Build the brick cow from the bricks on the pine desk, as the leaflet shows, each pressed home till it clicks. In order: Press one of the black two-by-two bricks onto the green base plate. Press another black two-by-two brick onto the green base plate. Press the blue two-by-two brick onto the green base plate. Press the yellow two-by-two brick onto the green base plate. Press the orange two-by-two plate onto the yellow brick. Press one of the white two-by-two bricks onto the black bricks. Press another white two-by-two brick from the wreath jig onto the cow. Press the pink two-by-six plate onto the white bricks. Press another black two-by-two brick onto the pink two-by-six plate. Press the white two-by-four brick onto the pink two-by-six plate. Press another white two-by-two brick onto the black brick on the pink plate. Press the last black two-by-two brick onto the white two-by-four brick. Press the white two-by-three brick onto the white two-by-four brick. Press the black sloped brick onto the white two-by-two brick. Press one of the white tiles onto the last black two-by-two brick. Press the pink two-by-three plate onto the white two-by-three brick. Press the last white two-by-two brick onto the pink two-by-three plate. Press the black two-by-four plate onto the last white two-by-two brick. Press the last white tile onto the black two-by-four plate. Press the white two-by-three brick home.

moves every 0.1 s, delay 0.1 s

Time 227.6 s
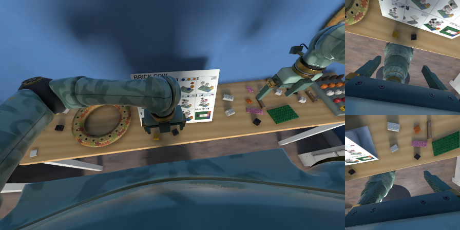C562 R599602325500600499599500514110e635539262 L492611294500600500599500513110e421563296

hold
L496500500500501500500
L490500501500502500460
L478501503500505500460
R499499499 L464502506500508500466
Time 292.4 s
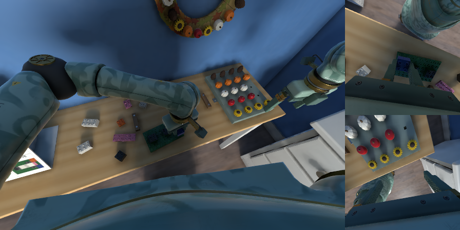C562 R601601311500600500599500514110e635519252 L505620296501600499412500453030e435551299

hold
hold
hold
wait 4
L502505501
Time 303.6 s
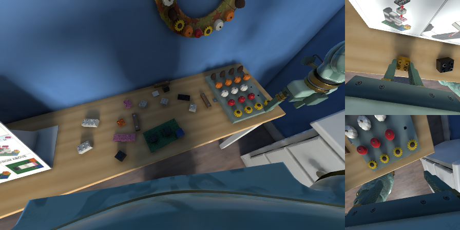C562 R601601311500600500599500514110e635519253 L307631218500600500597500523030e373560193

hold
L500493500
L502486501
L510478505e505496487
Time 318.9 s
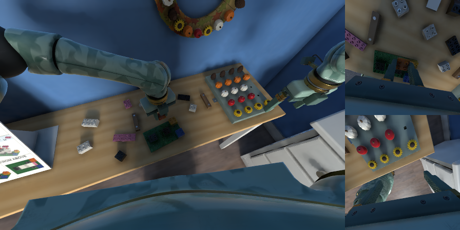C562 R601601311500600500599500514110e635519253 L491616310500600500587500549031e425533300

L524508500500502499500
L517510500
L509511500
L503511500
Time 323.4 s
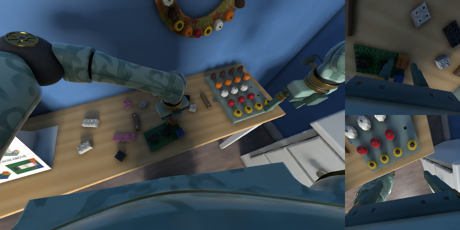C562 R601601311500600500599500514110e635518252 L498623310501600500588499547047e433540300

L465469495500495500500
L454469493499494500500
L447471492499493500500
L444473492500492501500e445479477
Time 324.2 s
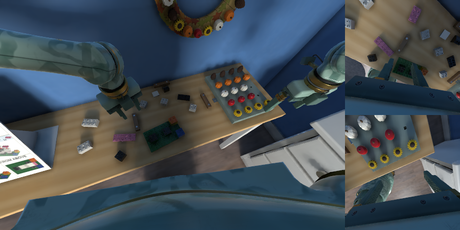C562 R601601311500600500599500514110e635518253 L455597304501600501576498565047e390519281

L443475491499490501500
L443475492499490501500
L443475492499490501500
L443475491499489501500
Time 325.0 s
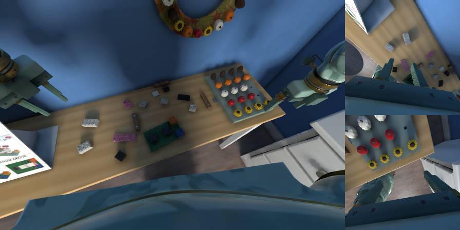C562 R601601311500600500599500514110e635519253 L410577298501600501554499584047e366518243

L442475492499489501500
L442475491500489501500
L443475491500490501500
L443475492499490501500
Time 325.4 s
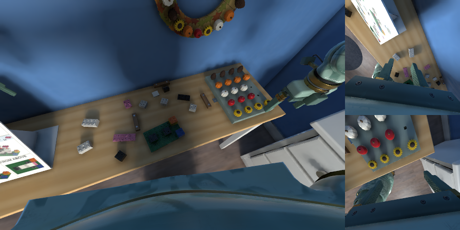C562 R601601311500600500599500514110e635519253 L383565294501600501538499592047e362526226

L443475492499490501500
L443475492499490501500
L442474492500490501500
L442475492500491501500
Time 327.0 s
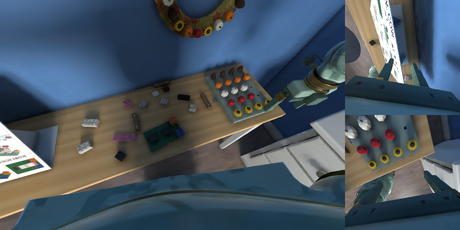C562 R601601311500600500599500514110e635519253 L325555285500600500509500600047e362524229

hold
B500502500
B499505500
B498509500
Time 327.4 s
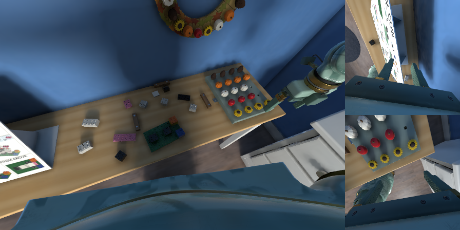C562 R601601311500600500599500514110e635519252 L325555285500600500508500600047e362524229

B497512500
B497516500
B496520500
B495523500
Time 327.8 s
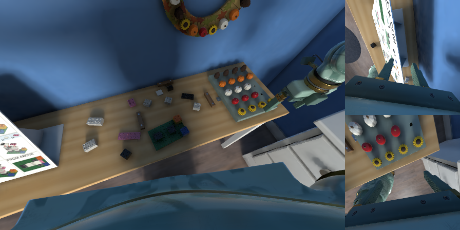C562 R601601311500600500599500514110e636519253 L325554285500600500509500600047e363524229

B494526500
B494530500
B493533500
B492535500
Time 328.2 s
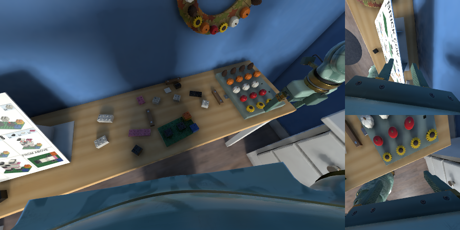C562 R601601311500600500599500514110e635519252 L325555285500600500508500600047e362524229

B492538501
B492541501
B491543500
B490545500
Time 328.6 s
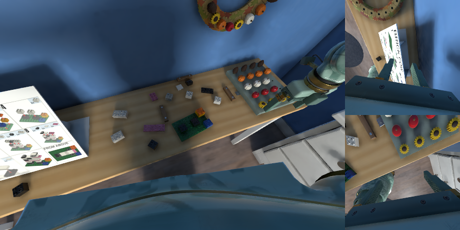C562 R601601311500600500599500514110e635519252 L325555285500600500509500600047e362524229

B490548500
B490550500
B489551500
B489552500
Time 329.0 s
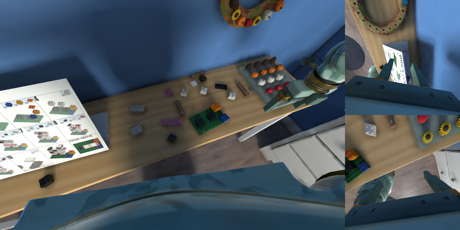C562 R601601311500600500599500514110e635519252 L325555285500600500509500600047e363524229

B489553500
B489554500
B488554501
B488555501
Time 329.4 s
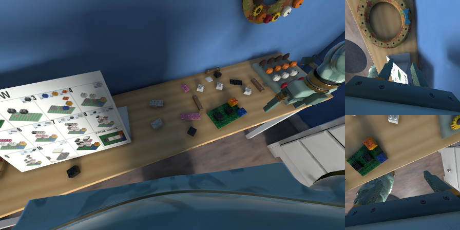C562 R601601311500600500599500514110e635519252 L325555285500600500509500600047e362524229

B488555500
B489555500
B489554500
B489554500
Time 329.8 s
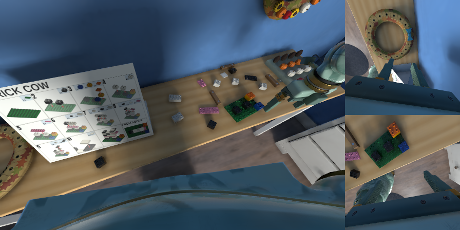C562 R601601311500600500599500514110e635519253 L325555285500600500509500600047e362524229

B489553500
B489551500
B489550500
B490549501
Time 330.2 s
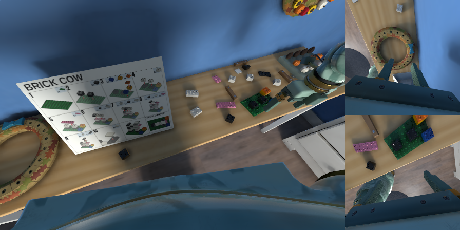C562 R601601311500600500599500514110e635519253 L325555285500600500509500600047e362524229

B490547501
B491545500
B491542500
B491540500
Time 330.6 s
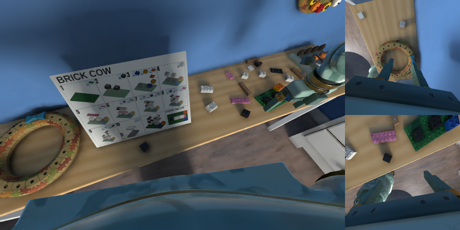C562 R601601311500600500599500514110e635519253 L325555285500600500509500600047e363524229

B492537500
B493535500
B493532500
B494529500
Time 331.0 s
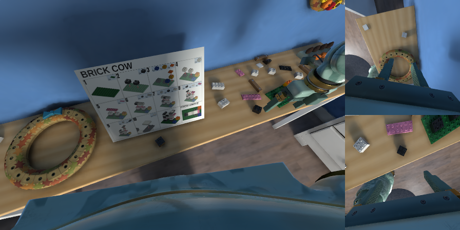C562 R601601311500600500599500514110e635519252 L325555285500600500509500600047e363524229

B495525500
B495522500
L501499500 B496518500
B497515500
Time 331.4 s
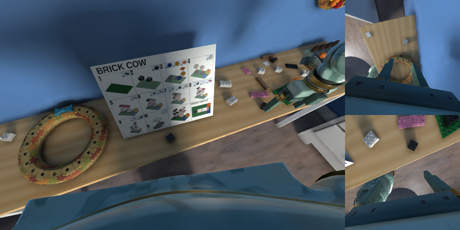C562 R601601311500600500599500514110e635519253 L325555285500600500509500600047e363524229

B498512500
B498508500
hold
hold
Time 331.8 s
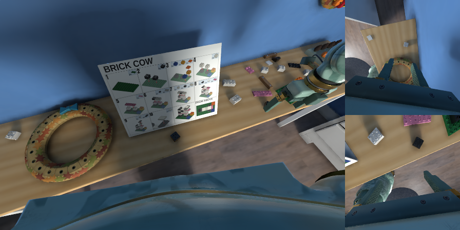C562 R601601311500600500599500514110e636519253 L326555285500600500509500600047e363524229

hold
hold
hold
hold
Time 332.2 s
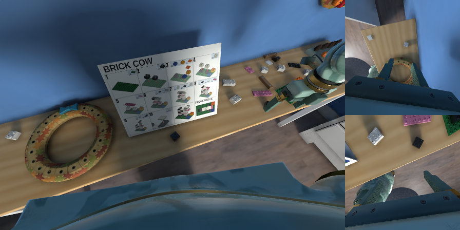C562 R601601311500600500599500514110e635519253 L325555285500600500509500600047e363524229

hold
L500506501
L500514502
L499527503
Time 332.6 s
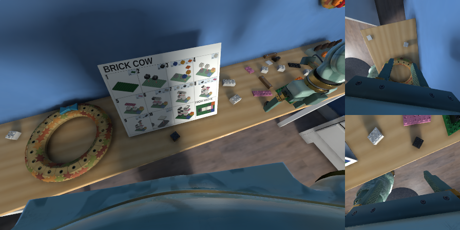C562 R601601311500600500599500514110e635519253 L325558286500600500509500600047e362525228

L499539505
L500550506
L500557507
L499560508
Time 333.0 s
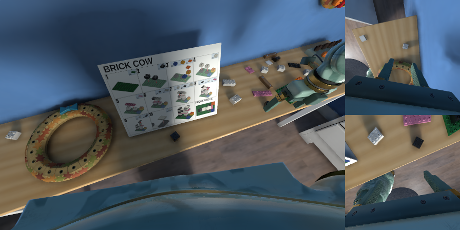C562 R601601311500600500599500514110e635519253 L325578288500600499508501600047e362530227

L499561508
L500560508
L500557507501501500500
L499549506e502506517
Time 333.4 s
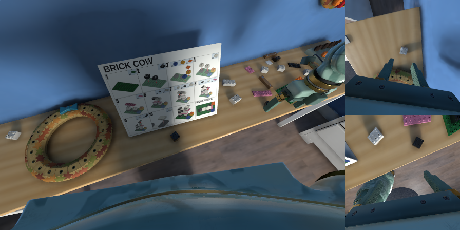C562 R601601311500600500599500514110e635519253 L325604292501600499509501600047e362534232

L499540505e503505516
L500529504
L500523502
L500515501
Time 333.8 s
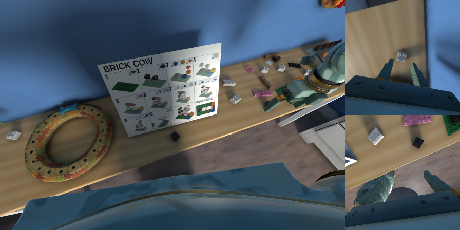C562 R601601311500600500599500514110e635518253 L325618293501600500509500600047e363536239

L500509500
L500504500
hold
hold
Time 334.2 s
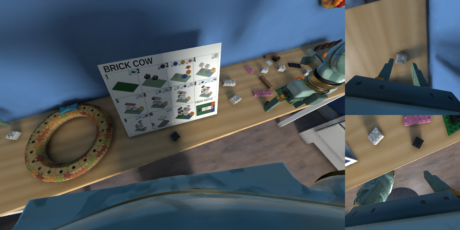C562 R601601311500600500599500514110e635518253 L325621293500600500509500600047e363537240

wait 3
L501505497
L502512496
L502517496
L501518497
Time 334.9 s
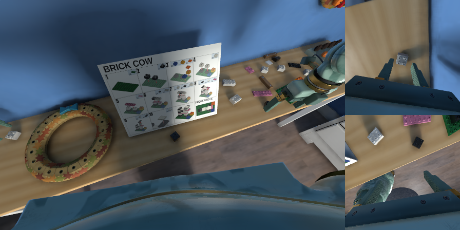C562 R601601311500600500599500514110e635518253 L325624292500600500509500600047e364539240

L501515498
L501511499
L500506500
hold
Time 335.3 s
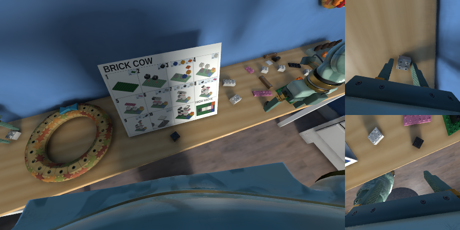C562 R601601311500600500599500514110e635518253 L326630291501600500509500600047e364541242

hold
hold
L500499499
L500499499500500501460
L500499499500500501460
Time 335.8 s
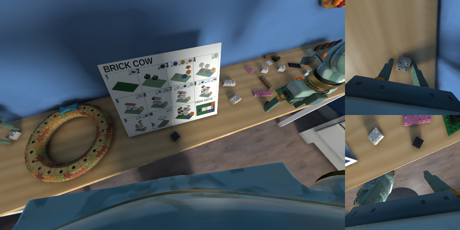C562 R601601311500600500599500514110e635518253 L326630292500600500509500600036e364541241

L500500500500500500464
L500500500
hold
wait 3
L500493500
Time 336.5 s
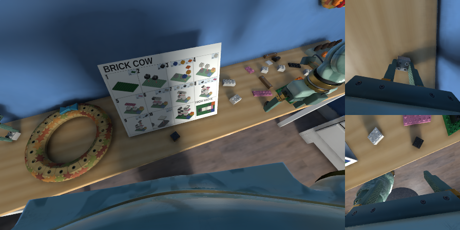C562 R601601311500600500599500514110e635518253 L326630292500600500509500600030e364541241

L500484500500501500500
L502470499500505500500
L506459499500510500500
L511454499500513500500
